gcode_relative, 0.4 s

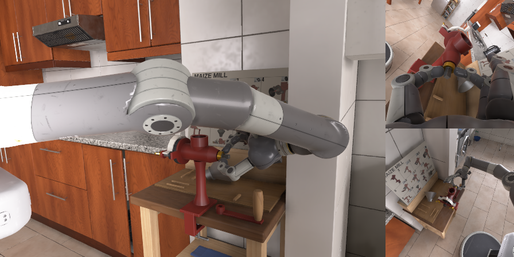R 631 -184 169, -8 95 -30, 75 26 61, 20, tips 0 -24 158, 30 94 177, 0 19 160, -30 95 176. Base. Camera 10 -628 389, 73 66 -18, 66 -75 -4

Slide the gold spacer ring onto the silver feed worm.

G91 G1 X-0.3 Y2.0 Z0.2 A0.0 B0.0 C0.0 S4.5
M100 (thumb) 0.0 -2.4 1.3
M100 (index) 0.0 1.1 -0.1
M100 (middle) 0.0 2.8 1.3
